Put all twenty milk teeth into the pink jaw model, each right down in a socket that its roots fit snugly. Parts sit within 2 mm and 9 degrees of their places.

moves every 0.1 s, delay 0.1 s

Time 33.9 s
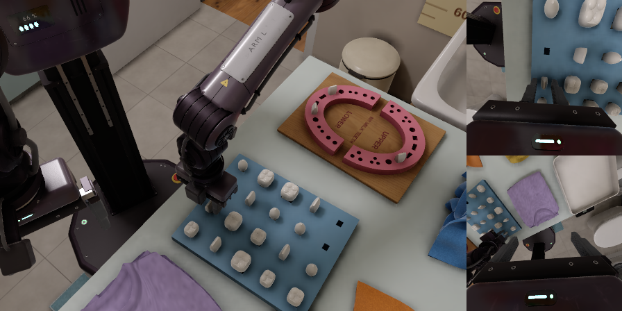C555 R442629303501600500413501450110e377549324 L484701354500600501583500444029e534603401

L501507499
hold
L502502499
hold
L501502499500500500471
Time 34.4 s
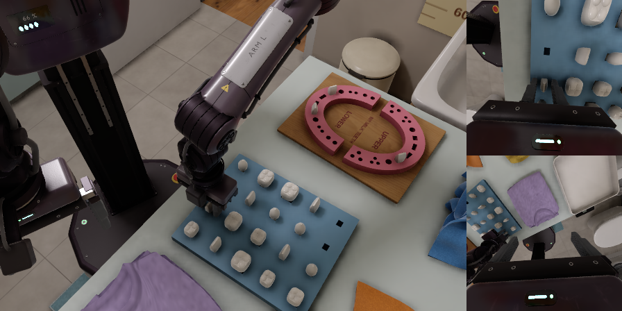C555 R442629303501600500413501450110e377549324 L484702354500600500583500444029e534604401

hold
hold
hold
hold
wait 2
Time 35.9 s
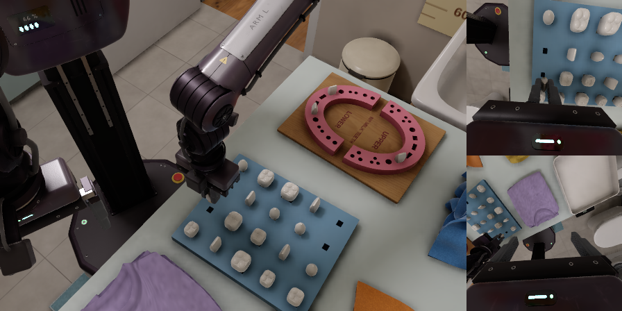C555 R442629303501600500413501450110e377549324 L485690355501600500583499445013e536596403

L538489513501495501500e511486526
L550496517500494500500e511490533
L558501520500494500500
L560502521501493501500
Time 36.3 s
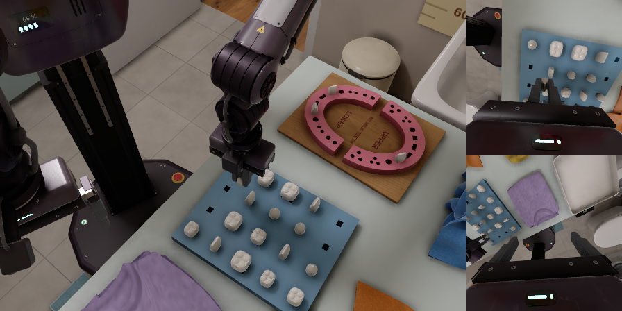C555 R442629303501600500413501450110e377549324 L503685362500600500587500451013e541592418

L559502520501493500500
L559502519500493499500
L558502520500493500500e500496533
L558502521500493500500e499496531
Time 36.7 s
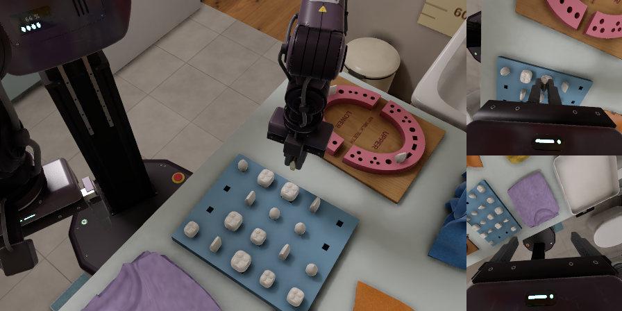C555 R442629303501600500413501450110e376549324 L530685372500600500592500461013e544593436

L559502521500493500500e498499527
L560503521500494500500e498500523
L561504521500494500500e497500517
L561504520501493500500e499498514
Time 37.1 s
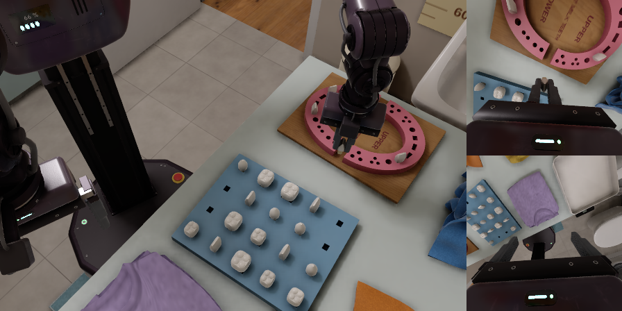C555 R442629303501600500413501450110e376549324 L556685382500600500596500470013e543593446

L561503520501492500500e499499509
L561503521501493500500e500497505
L560505521500493500500e500499500
L556504518500493499500
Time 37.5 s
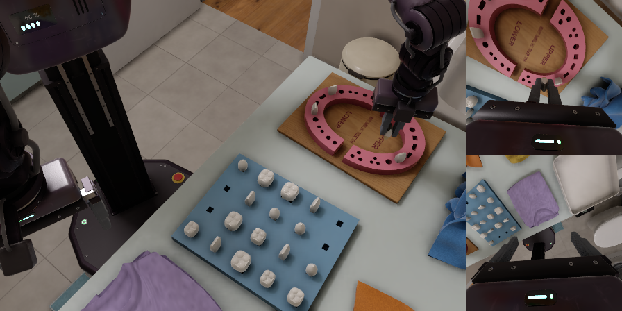C555 R442629303501600500413501450110e376549324 L582685392499600500598501481013e543593445

L548503515501494499500
L535503511501496500500
L524503507500497500500
L514503504
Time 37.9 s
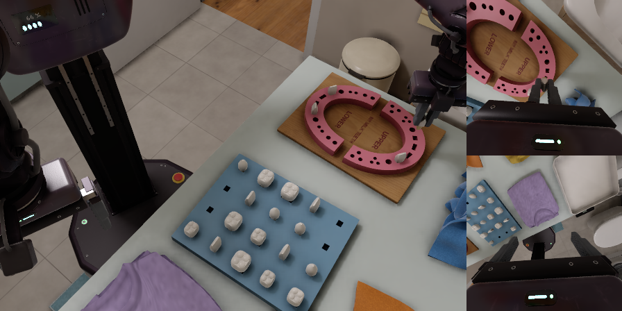C555 R442629302501600500413501450110e375549324 L599686398500600500599500488013e544596435

L507503501
hold
hold
L505512498
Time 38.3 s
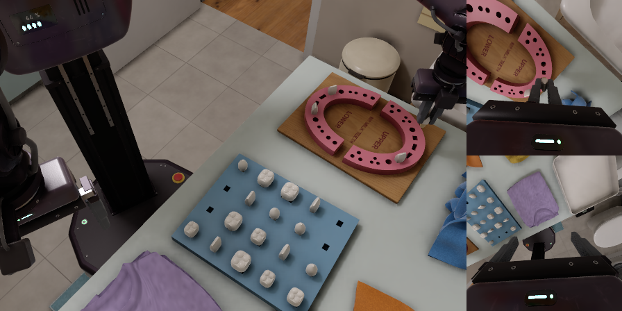C555 R442629303501600500413501450110e375549324 L600685399500600500599500489013e544596433

L505520498
L505524498
L505524498
L505521499
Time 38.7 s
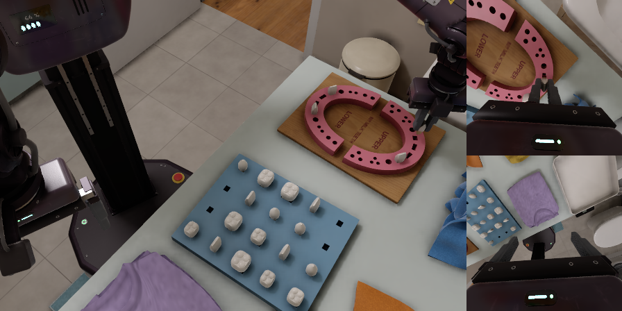C555 R442629303501600500413501450110e376549324 L600693398500600500599500489013e543599431

L506517500
L505514499
L504513499
L505513499
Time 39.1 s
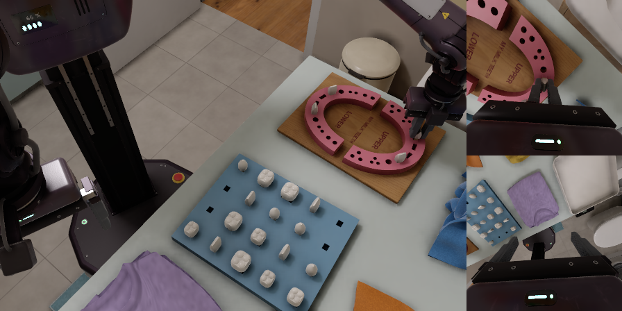C555 R442629303501600500413501450110e375549324 L600698399500600500599500489013e543603430

L506512499
hold
hold
hold
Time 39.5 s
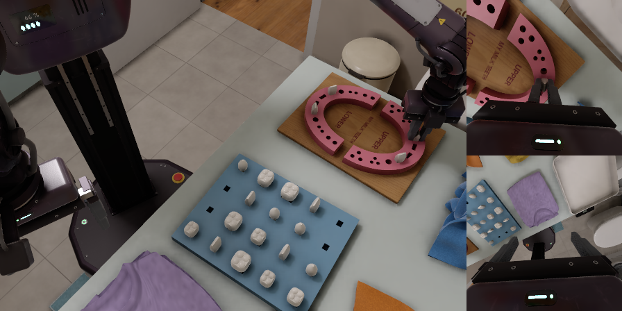C555 R442629303501600500413501450110e375549324 L600700399501600500599499489013e543605428

L506507499501499500516
hold
hold
L506507499500500501500
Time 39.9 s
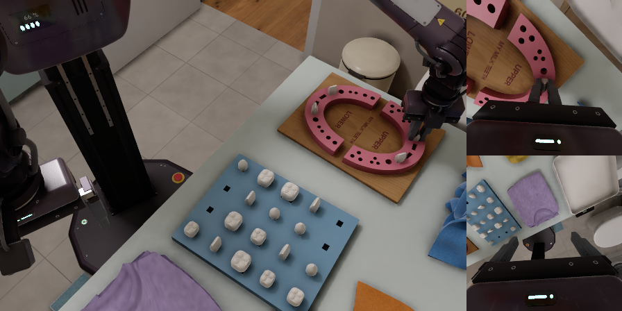C555 R442629303501600500413501450110e376549324 L600700399501600500599499489013e543605428

L506506499
hold
L505499499
L505488499
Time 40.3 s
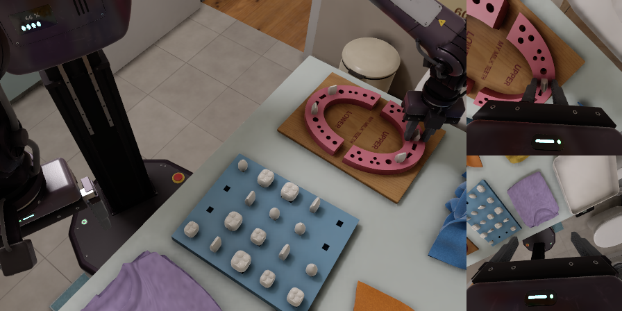C555 R442629303501600500413501450110e376549324 L600701398500600500599500489029e543605428

L502479498500501501500
L497477495501502501500
L488481489501504501500
L478488481500506501500
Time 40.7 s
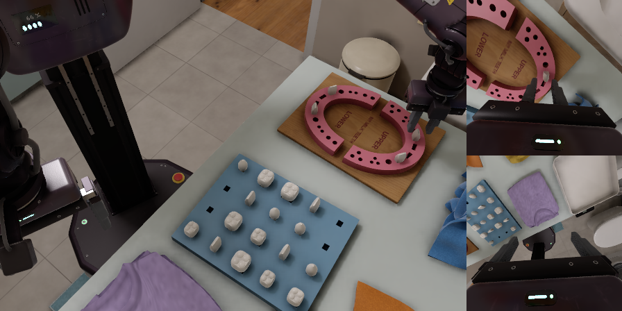C555 R442629303501600500413501450110e375549324 L598691397500600500599500487029e543599432

L468495475500508500500
Re484497502 L460500469500509500500e500487521
L456503466500509501500
L455505466500510501500
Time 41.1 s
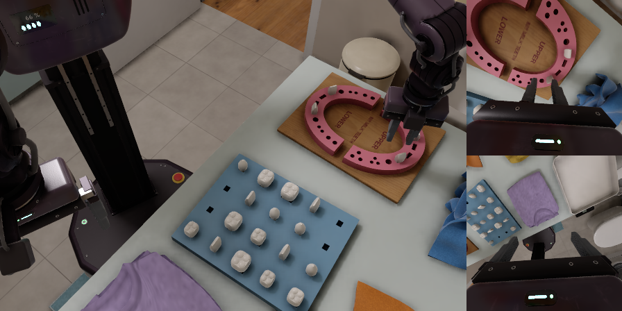C555 R442629303501600500413501450110e375549324 L582688385501600500597499474029e544595439

L455507466500510501500
L455508466500510501500
L455509466500510501500e499494488
L455510466500510501500
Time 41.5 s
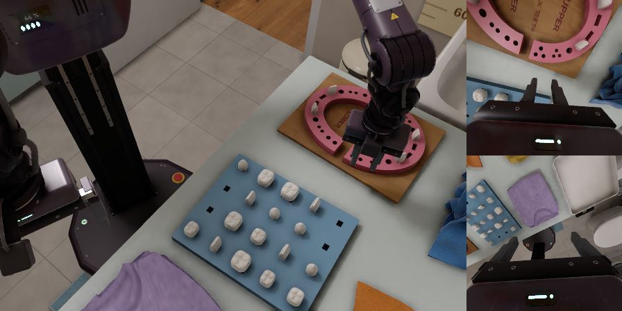C555 R442629303501600500413501450110e376549324 L561689371501600500591499459029e544595435

L457510468500510501500
L462509472500509501500
L471508478500507501500
L482506485500504501500
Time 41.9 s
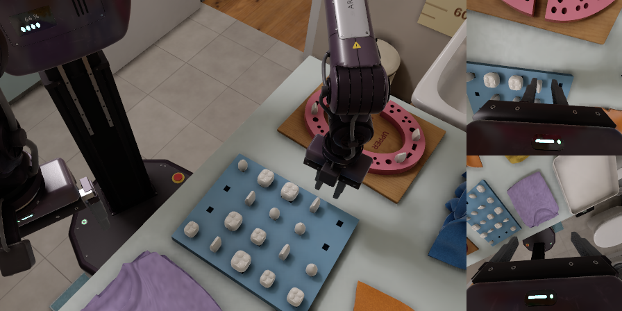C555 R442629302501600500413501450110e376549324 L542693358501600500585500447029e543596425

L491505491500502501500
L497504496
hold
hold
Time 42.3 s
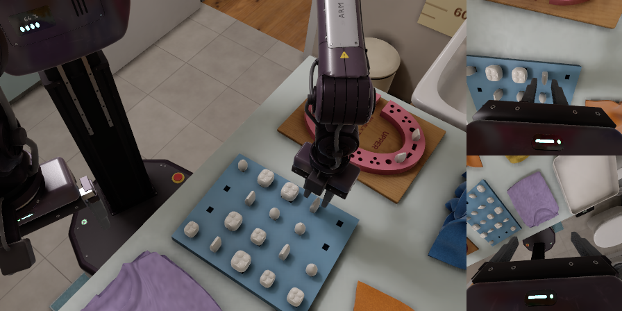C555 R442629303501600500413501450110e376549324 L538693355500600500583500444029e542597421

hold
L502509498
L502515498
L501518499
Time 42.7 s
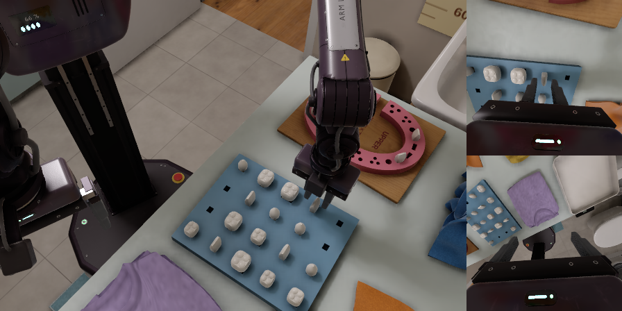C555 R442629303501600500413501450110e376549324 L538695355500600500583500444029e542597420

L501518499e500498497
L502516499
L502511498
L501507499
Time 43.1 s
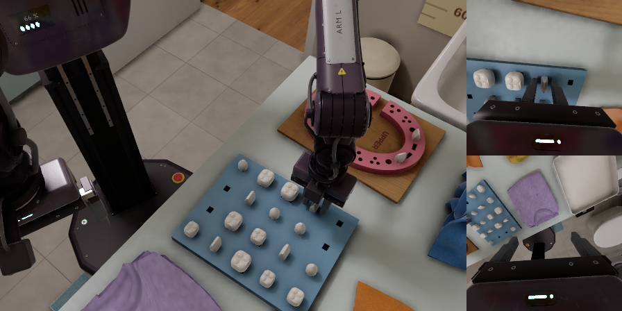C555 R442629303501600500413501450110e376549324 L538702355500600500583500444029e541599418

hold
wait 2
L502502498500500500471
hold
hold
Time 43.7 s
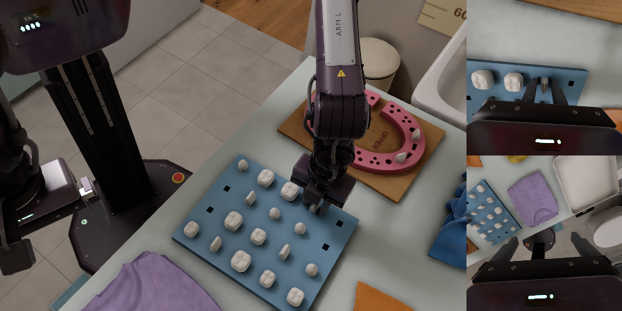C555 R442629303501600500413501450110e376549324 L538702355500600500583500444029e541600418

L501503499
hold
hold
hold
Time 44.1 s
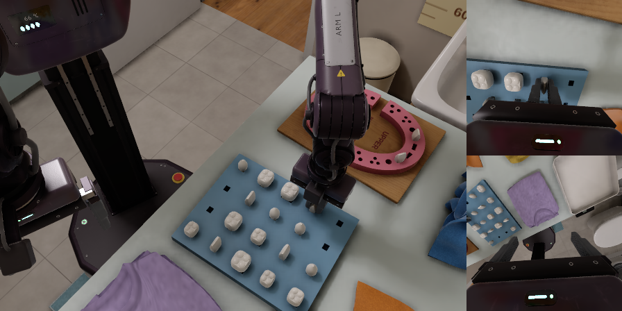C555 R442629303501600500413501450110e376549324 L538702355500600500583500444013e541600418

hold
L502500499
L502494499
L501486498
L501479499
L504475500501501500500
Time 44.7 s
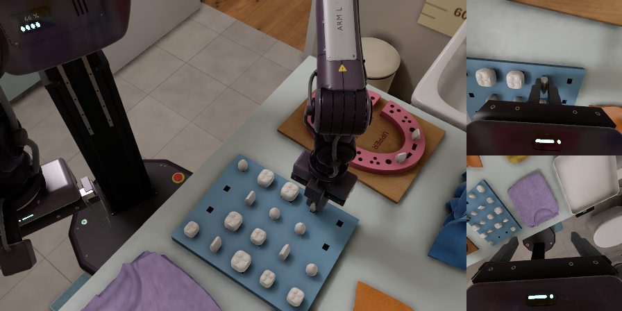C555 R442629303501600500413501450110e376549324 L538698355500600500583500444013e541598419

L508476503501502501500
L517480508500503501500
L529487514500504500500
L539494519500506500500
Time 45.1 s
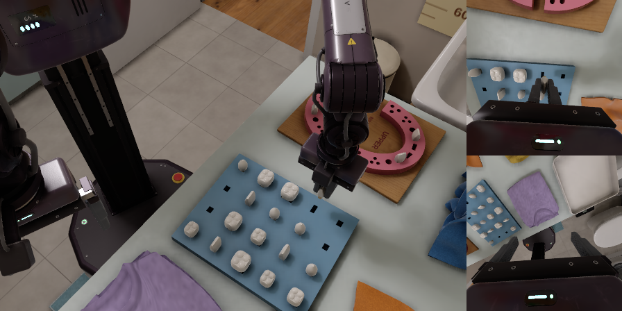C555 R442629303501600500413501450110e376549324 L542687357500600500581500442013e542594424

L548499524501507501500e502490522
L552502526501507501500
L553503526500507500500
L553504527500507500500
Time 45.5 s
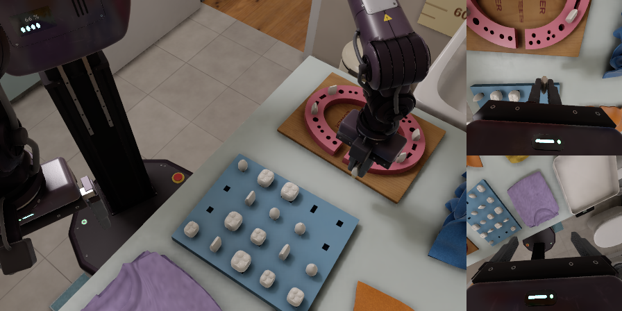C555 R442629303501600500413501450110e376549324 L561685367499600500575501434013e543592431

L552504528500507500500
L549504526500507499500
L544504522501506499500e500494505
L536504517501505500500
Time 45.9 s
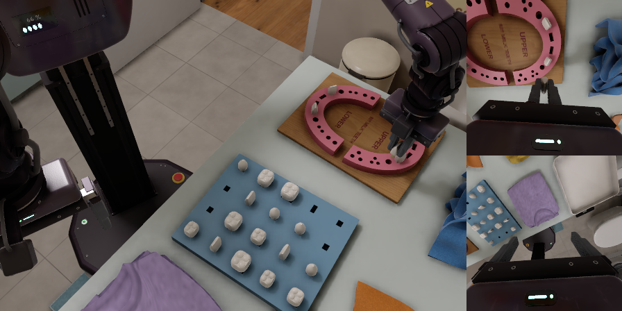C555 R442629303501600500413501450110e376549324 L583685380500600500567500426013e544594433

L526504510500503500500
L517504506500502500500
hold
hold
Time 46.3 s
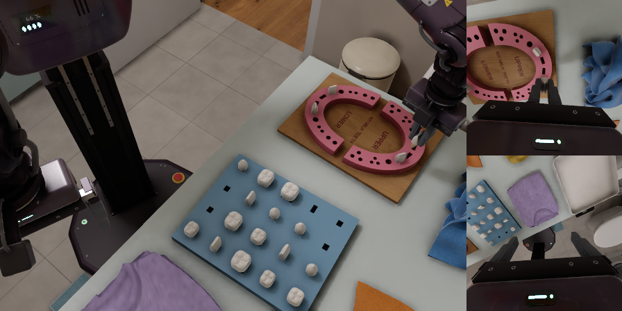C555 R442629302501600500413501450110e375549324 L594686386500600500562500422013e543594429

hold
hold
L504511499
L504519499
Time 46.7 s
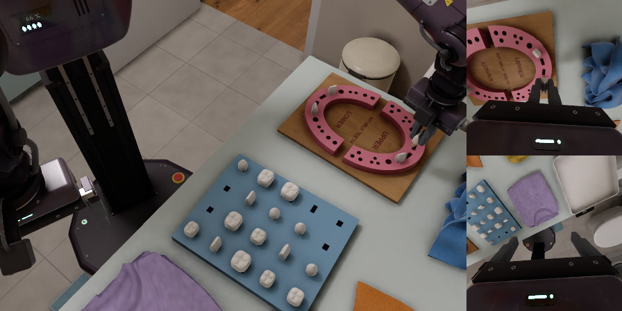C555 R442629303501600500413501450110e375549324 L594686386501600500562500422013e543594429

L504523499
L504524499
L505521499
L505517499
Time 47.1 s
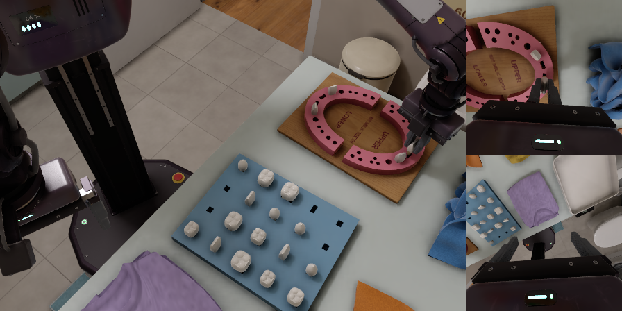C555 R442629303501600500413501450110e376549324 L594695386500600500562500422013e543598427

L504514500
L504513499
L504512499
L504510499
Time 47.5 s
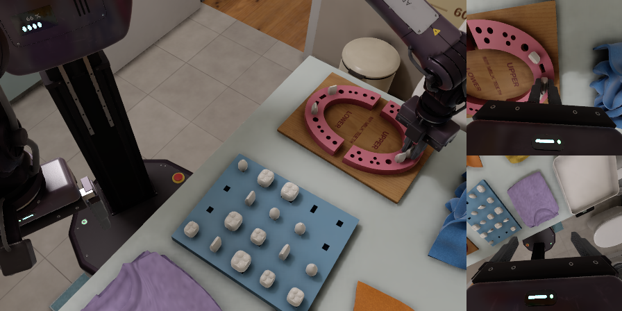C555 R442629303501600500413501450110e375549324 L594699386500600500562500422013e543601425

L504508499
hold
hold
hold
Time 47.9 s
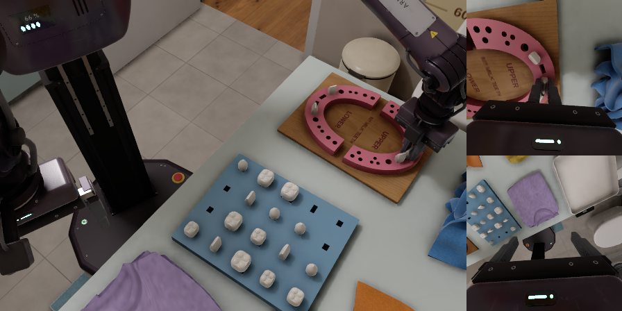C555 R442629303501600500413501450110e376549324 L594700387501600500562499422013e542602425

L504506498501499501516
hold
hold
L505506499
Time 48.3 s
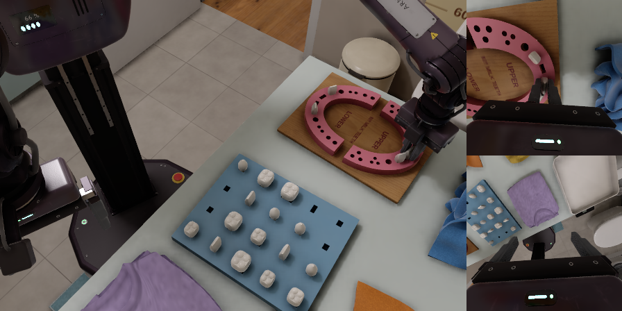C555 R442629303501600500413501450110e376549324 L594700386500600500563500422013e542602424

hold
hold
L504498499
L504487499
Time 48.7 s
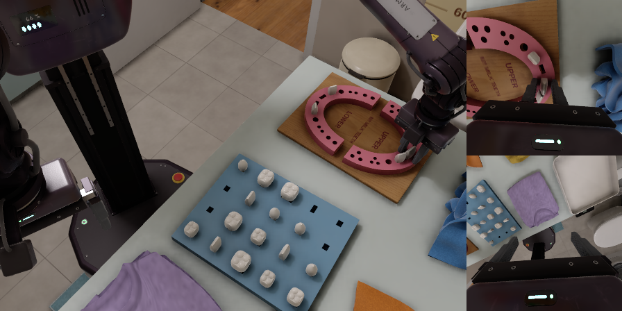C555 R442629303501600500413501450110e376549324 L594701386500600500563500422029e542603424

L501479498
L494477496
L484481493500498501500
L472488490500496501500e502480534
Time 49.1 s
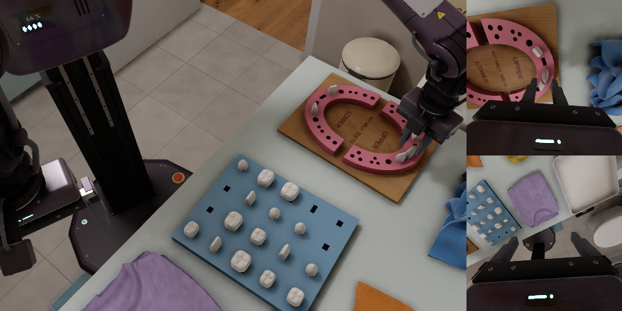C555 R442629303501600500413501450110e375549324 L591691385500600500563500423029e543597429

L461495486501495500500
L451500483501495500500
L445503481500495501500
L444504481500495501500
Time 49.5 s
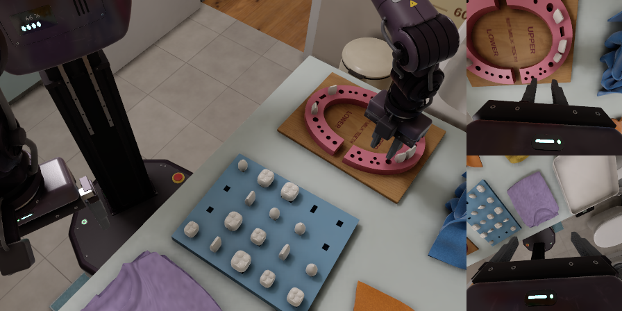C555 R442629303501600500413501450110e375549324 L571687379501600501569500427029e544593438

L444505481500495501500
L444506481500495501500e500495499
L444508481500494501500e500495491
L444508481500494501500e499496483
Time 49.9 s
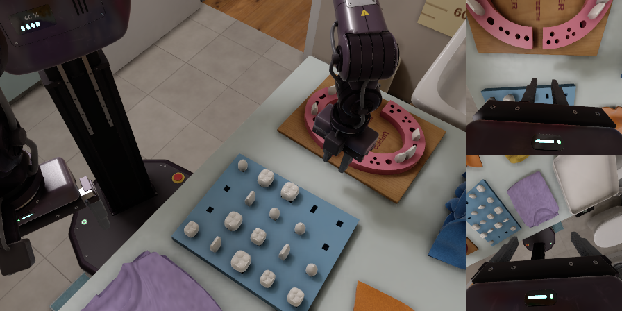C555 R442629303501600500413501450110e376549324 L545688371501600500574499433029e544594438

L443509482500495502500
L444508481500495501500
L447509482500495501500
L454508484500495501500
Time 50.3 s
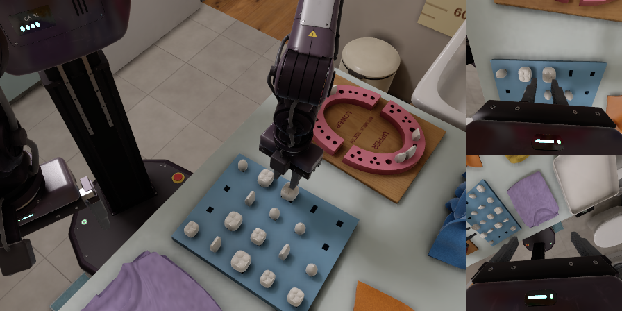C555 R442629303501600500413501450110e376549324 L520691363501600500580499440029e543594428

L464507488500496501500
L476505492500498501500
L488504495500499501500
L497503497
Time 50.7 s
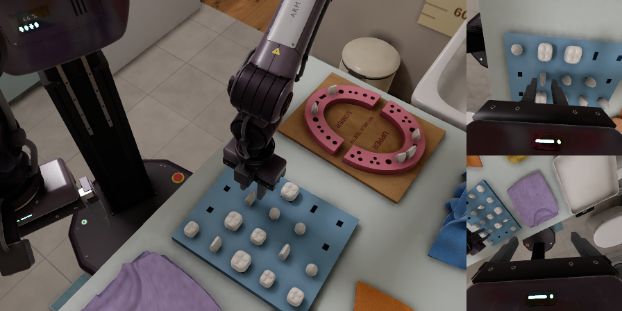C555 R442629303501600500413501450110e377549324 L505693359500600500583500444029e541597418

hold
hold
hold
L500508499e498496491
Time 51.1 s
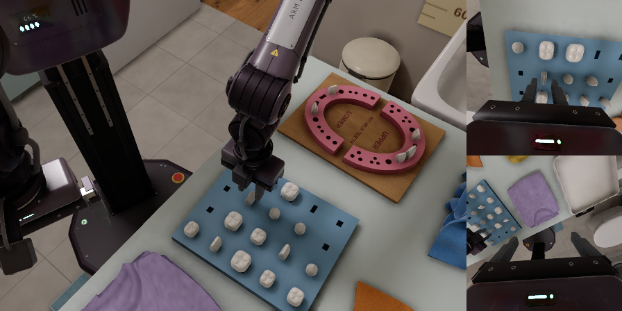C555 R442629303501600500413501450110e377549324 L505693358500600500583500444029e541597417

L500515499e497499491
L501518499e497502491
L501518500
L501515499
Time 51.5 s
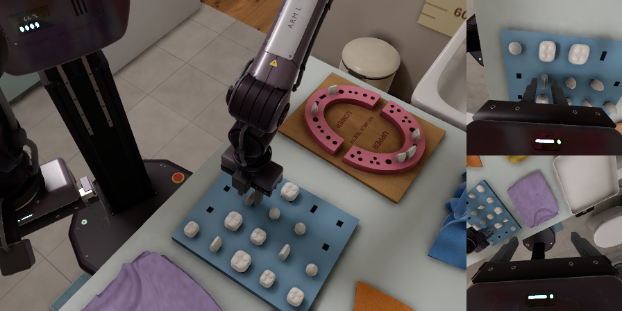C555 R442629303501600500413501450110e376549324 L505699359500600500583500444029e540599415

L501511499
L501507499
hold
hold
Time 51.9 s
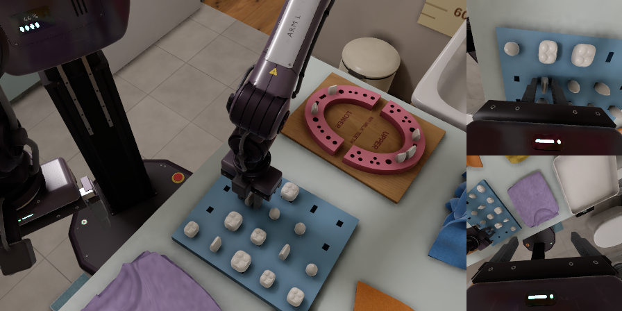C555 R442629303501600500413501450110e377549324 L505702359500600500583500444029e540601414

L501502499500500500471
hold
hold
hold
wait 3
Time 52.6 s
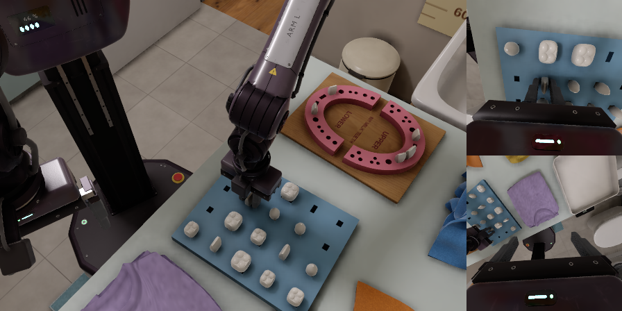C555 R442629303501600500413501450110e377549324 L504702359500600500583500444015e540601414

hold
L502501499
L501496499
L501490499
L501482499
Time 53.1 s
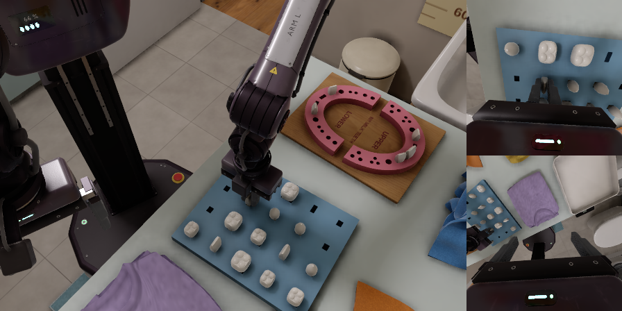C555 R442629303501600500413501450110e377549324 L505701359500600500583500444013e540600415

L501476500
L504475504
L508478510501499501500
L515484520501498501500e505486522
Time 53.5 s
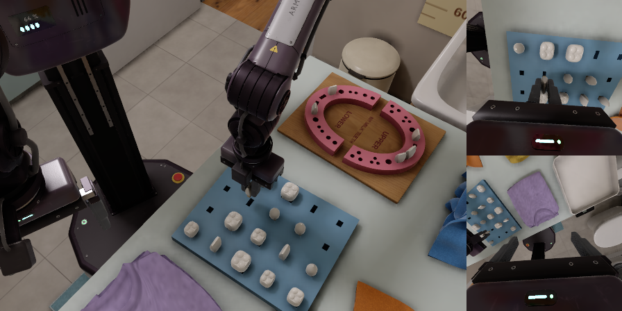C555 R442629303501600500413501450110e376549324 L505691359500600500583500444013e541596418

L521490530e505489532
L528496539500498500500e505495547
L532500546500497500500e501499556
L533502549500497500500
